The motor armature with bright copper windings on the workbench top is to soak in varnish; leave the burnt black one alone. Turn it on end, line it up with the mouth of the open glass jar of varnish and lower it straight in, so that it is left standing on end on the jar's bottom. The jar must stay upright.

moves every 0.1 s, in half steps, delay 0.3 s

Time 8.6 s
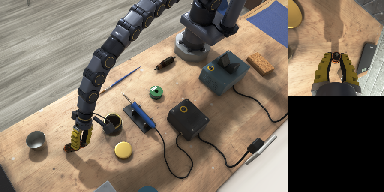C556 R465696333487584448432454443017e498629393

R502404525478530444500
R527414530486516465500
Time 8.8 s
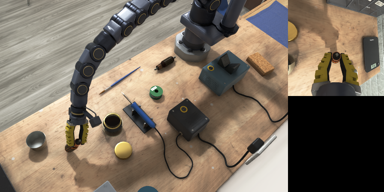C556 R462692334496578437414465463017e492630398

R549438536494504485500
R561454540500500494500
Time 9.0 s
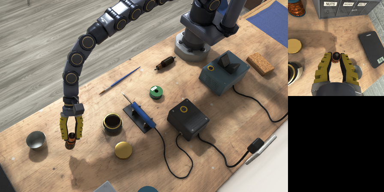C556 R460683335504570429403484479017e489628403

R567470542501500497500
R573484546
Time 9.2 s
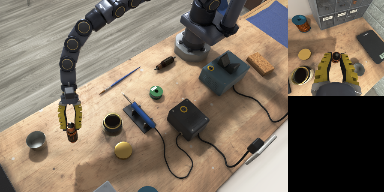C556 R462673339508565424401498488017e489619407

R574494545
R571502542e553464504
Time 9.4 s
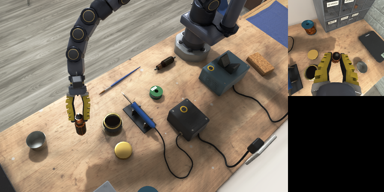C556 R470667344509564424401500489017e496605410

R559506534e542478502
R540510525
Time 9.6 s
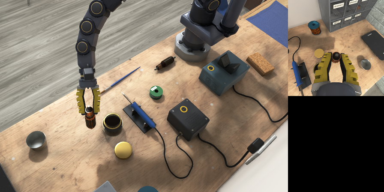C556 R475666348509564424401500489017e499602410

R527506513
R513504506
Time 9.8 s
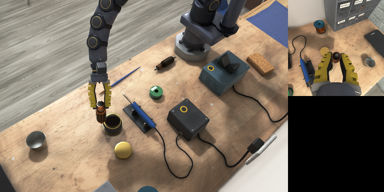C556 R483666353509564424401500489017e505597411

hold
hold
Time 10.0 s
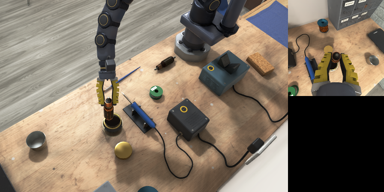C556 R487667355509564424401500489017e508596411

hold
R501508502
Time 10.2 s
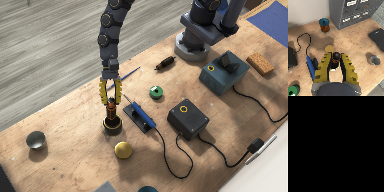C556 R489667356509564424401500488017e509596411

R500518504504500500500
R499532509508500499500
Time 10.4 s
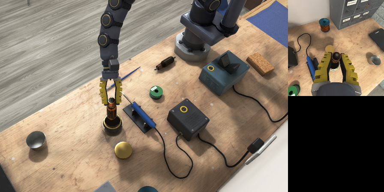C556 R489667356509564424401500488017e509596411

R501544513510500498500
R499554509508500499500
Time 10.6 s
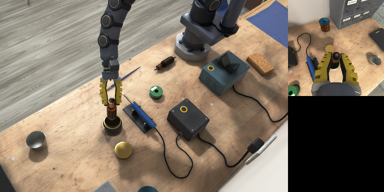C556 R489669356509565424401500488017e508596411

R499556503
R500552500
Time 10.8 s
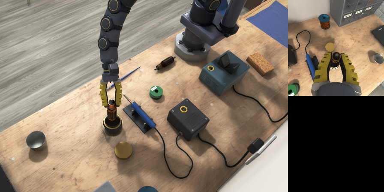C556 R489673357510567427401501488017e508598410

R501546502
R500532500
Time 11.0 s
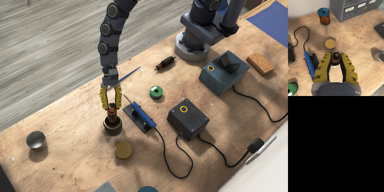C556 R489679358510569428401502488017e506602410

R500524500
R500518500
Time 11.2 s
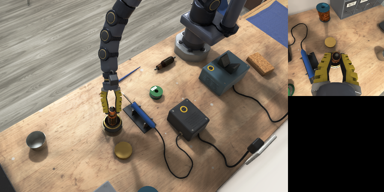C556 R489686358510569428401502488017e503608409

R500512500
R498504501
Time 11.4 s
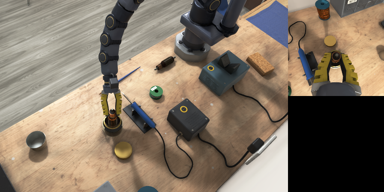C556 R489688358510569428401502488017e503610409

hold
hold
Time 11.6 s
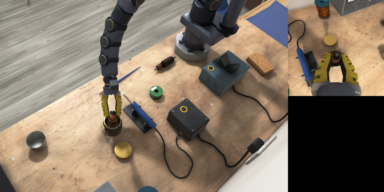C556 R489690358510569428401502488017e502611408

hold
R500498500500500500500
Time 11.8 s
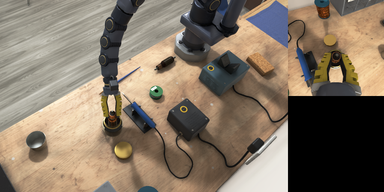C556 R489690358510569428401502488017e502612408

hold
hold
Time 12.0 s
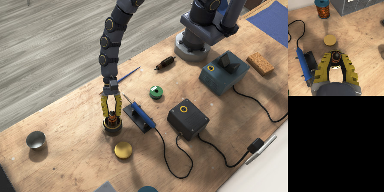C556 R489690358510569428401502488017e502612409

hold
R500500500500500500540
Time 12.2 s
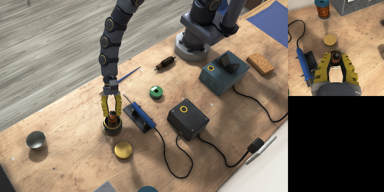C556 R489690358510569428401502488017e502612409

R500500500500500500540
R500500500500500500540
R500500500500500500530
